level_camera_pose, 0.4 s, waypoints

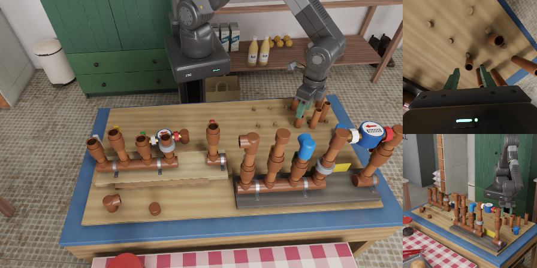R 335 670 689, 0 100 0, 67 0 74, 49. Base. Camera 763, -3 75 66, 100 3 0
R584667422500600500567500574049 B500500500

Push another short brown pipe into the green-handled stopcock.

R583678422500600500567500574049
